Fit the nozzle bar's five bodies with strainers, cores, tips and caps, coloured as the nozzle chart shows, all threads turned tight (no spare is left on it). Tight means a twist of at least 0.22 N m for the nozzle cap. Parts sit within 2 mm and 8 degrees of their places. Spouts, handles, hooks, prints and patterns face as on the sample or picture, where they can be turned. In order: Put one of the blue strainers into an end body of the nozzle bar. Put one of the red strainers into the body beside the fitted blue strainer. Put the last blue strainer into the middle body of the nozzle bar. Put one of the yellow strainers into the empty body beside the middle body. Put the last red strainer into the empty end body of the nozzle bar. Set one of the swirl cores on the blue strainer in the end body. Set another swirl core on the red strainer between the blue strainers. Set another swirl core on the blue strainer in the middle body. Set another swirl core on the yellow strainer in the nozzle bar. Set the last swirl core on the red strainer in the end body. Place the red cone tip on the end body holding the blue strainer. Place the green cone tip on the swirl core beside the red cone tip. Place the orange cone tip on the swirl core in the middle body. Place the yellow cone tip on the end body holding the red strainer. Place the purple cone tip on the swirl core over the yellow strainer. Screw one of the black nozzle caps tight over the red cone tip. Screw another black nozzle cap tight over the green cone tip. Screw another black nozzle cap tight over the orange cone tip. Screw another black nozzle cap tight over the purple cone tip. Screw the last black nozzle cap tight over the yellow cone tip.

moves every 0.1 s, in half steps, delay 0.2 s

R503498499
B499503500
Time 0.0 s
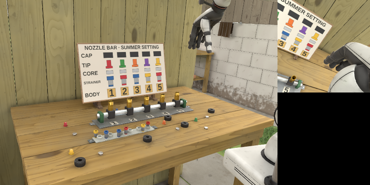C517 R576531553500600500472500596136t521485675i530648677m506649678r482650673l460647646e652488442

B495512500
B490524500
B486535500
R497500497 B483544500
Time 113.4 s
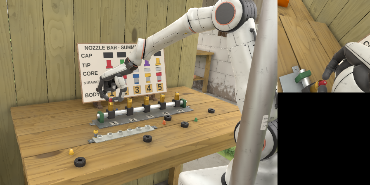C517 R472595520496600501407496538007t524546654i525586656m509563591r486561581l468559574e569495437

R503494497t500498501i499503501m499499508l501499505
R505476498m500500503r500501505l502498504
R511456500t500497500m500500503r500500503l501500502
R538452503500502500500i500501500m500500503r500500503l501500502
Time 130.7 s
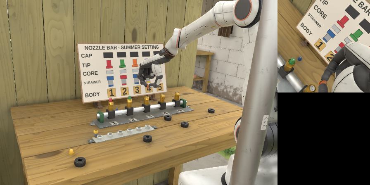C517 R516584545497600503424496565000t525551654i526579656m509564589r485560579l469560572e583491433

R496540500
R500536500
R503528497
R503516499t500503499i500497499
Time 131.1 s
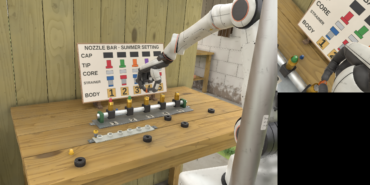C517 R515590545497600502424496565000t525551654i526579656m509564589r485560579l469560572e582492436

R501506498t500501500i500499500
Rt500499500i500501500
Rt500498500i500502500
Rt500497499i500502499
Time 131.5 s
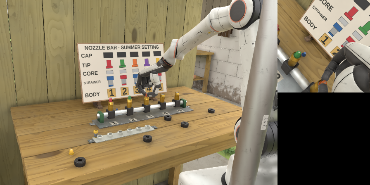C517 R515595545497600502424496565001t524550654i526580657m509564589r485560579l469560572e581492437

Rt500497500i500503500
Rt500497500i499504500m500500501r500500501l500500501
Rt500499501i499504500m500498507r500500504l501497504
Rm500497510r500498505l500498504
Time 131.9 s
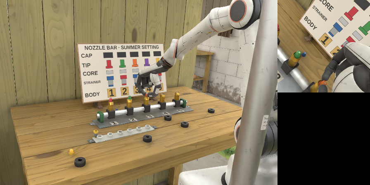C517 R515595545497600503424496565006t524547654i526583657m509564589r485560579l469560572e581492437

Rm500498511r500498510l501497507
Rt500501500m499500509l501499505
R501486498t500498500i499503500m499501506r500500505l501500504
R502464496m500500503r500500503l501500502
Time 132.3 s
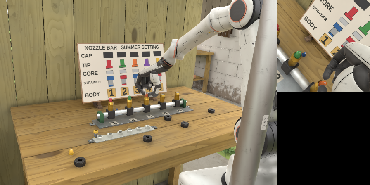C517 R515595545497600503424496565007t524546655i525586657m509561600r486558588l469557579e581492437

R491452481500498500500i500502500m500500502r500500503l500500502
R471458451500492500500l500500502
R452474425500486500500r500499502l500500502
R444488413500484500500
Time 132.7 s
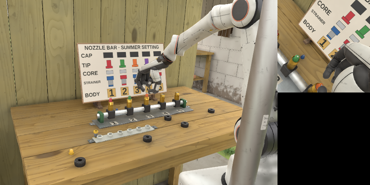C517 R514589544497600502424496564010t524544655i525589657m509561604r486558592l469557582e582491434

R439498409498482499500l501499501
R440504407497482501500l501499501
R442508408497484501500
R440512407499484502500
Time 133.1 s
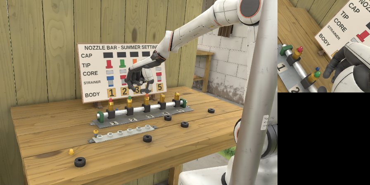C517 R500586524497600502416496554010t524544655i525589657m509561605r486557594l469556584e583489424

R441516409499482502500
R441520409497482501500
R441522409497484501500
R440522411499484502500
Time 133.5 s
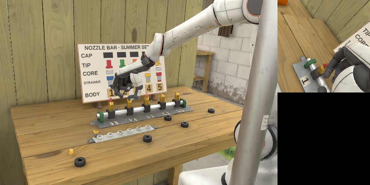C517 R486589504497600502409496542010t524544655i525589657m509561605r486557594l470556584e583488419

R441522409499482502500
R441522409497482503500
R443522410497484503500
R443522410499484502500
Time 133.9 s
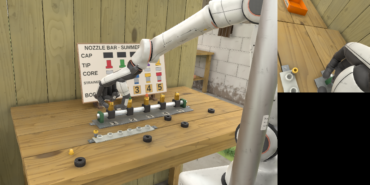C517 R474594486497600502405497532010t524544655i525589657m509561605r486557594l470556584e582488418

R441522409499484502500
R440522411497484501500
R442522412497484503500
R444522417498484504500
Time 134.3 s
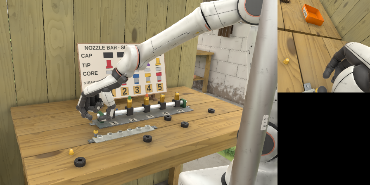C517 R461599467497600502402497520010t524544655i525589657m509561605r486557594l470556584e577489418

R452522429499486502500
R463518445499490502500
R477510466498494504500
R493502486
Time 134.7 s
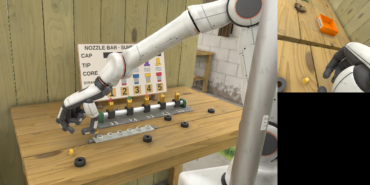C517 R449604449497600501400497508010t524544655i525589657m509561605r486557594l470556584e569491418

hold
hold
hold
hold
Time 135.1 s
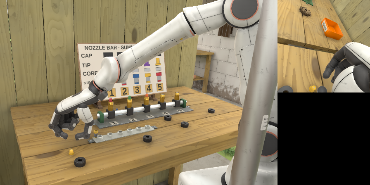C517 R446606444496600500400496506010t524544655i525589657m509561605r486557594l470556584e567491418

hold
R501498503
hold
hold
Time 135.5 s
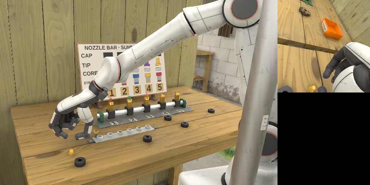C517 R446606445496600500400496506010t524544655i525589657m509561605r486557594l470556584e567491418

hold
R501512498
R499526497
R499538497
R499540497
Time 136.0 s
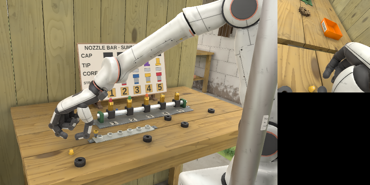C517 R446608444496600500400496506010t524544655i525589657m509561605r486557594l470556584e566492419

R501538498
R503532499t500503500i500497500
R503524499t500505500i500495500
R502516501i500495500
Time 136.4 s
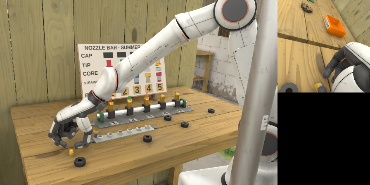C517 R445617444496600500400496506010t524544655i525589657m509561605r486557594l470556584e561494420

Rt500503500i500494500
Rt500502500i501494500
R501498498t500502500i501494500
Rt500503500i501494499
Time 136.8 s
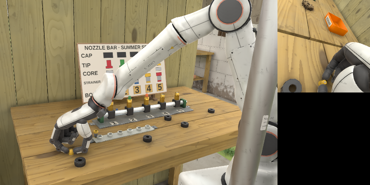C517 R445620444496600500400496506002t524549655i525584657m509561605r486557594l470556584e560494421

Rt500500499i500498498
R502498501t501503498i501496497m500500499r500500498l500500499
Rt501505497i501495497m500500495r500500496l501500496
Rt501506497i501494497r500500496l501501496
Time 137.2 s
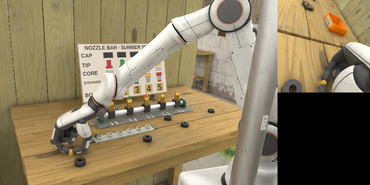C517 R445620444496600500400496506001t524549655i526580657m509561605r486557594l470556584e560494421

R502494501t501507497m500500495r500500496l501501496
R506476502m500500496r500500496l501501496
R511456509500502500500m500500496r500500496
R532452533500508500500m500500496r500501496l500501497
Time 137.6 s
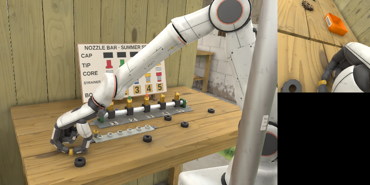C517 R445620444496600500400496506001t524549655i526580657m509562600r486557590l470556580e560494421

R554458558500512500500m500500496r500501496l500501497
R569466573498514499500m500500496r500501496l500501497
R573470579499516497500m500500496r500501496l500501497
R573474579501518498500
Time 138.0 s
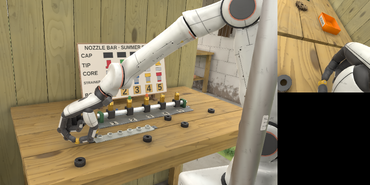C517 R451610451495600500401495511001t524549655i526581657m509562595r486557585l470558576e569491419

R573476579501518498500m500502497r499502498l500501498
R574478582501518498500
R577478585501518498500
R578480583502518496500r500502499
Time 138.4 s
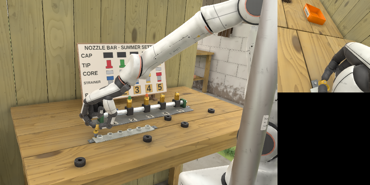C517 R467604468495600500403495524001t524549655i526581657m509562590r486559581l469559573e579489418

R576480582502518496500
R575480580501516498500
R576478582501516498500
R574480582502518496500
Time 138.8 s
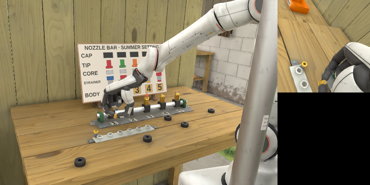C517 R483599486495600501407495537002t524549655i526581657m509564589r486561580l469559572e586488416

R574480582502518496500
R576478582501518498500
R576478582501518498500
R574478582501518498500
